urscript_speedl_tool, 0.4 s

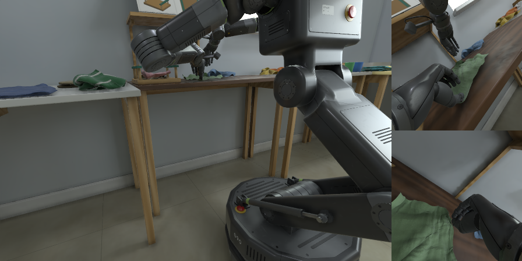R 69 -23 1271, -7 98 20, -31 -21 93, 0, tips 15 42 123, 21 54 125, 4 54 124, -13 57 122, -28 59 109. L 31 43 1073, 6 84 54, -8 55 -83, 25, tips 15 -27 124, 21 -67 125, 4 -67 125, -13 -67 122, -28 -69 109. Base. Camera 848, -1 32 95, 100 3 0

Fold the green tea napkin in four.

speedl(in_tool([0.062, -0.021, 0.125, -0.12, 0.01, 0.00]), a=5) # right
rq_move(245) # right
set_thumb([0.001, -0.004, 0.000]) # right
set_index([0.000, 0.002, 0.002]) # right
set_middle([0.000, 0.001, 0.003]) # right
set_ring([0.000, 0.000, 0.000]) # right
set_little([0.000, 0.000, 0.000]) # right
speedl(in_tool([0.000, 0.000, 0.000, 0.00, 0.00, 0.00]), a=5) # left
rq_move(174) # left
set_thumb([0.000, 0.000, 0.000]) # left
set_index([0.000, 0.000, 0.000]) # left
set_middle([0.000, 0.000, 0.000]) # left
set_ring([0.000, 0.000, 0.000]) # left
set_little([0.000, 0.000, 0.000]) # left
set_base([0.000, 0.000, 0.000])
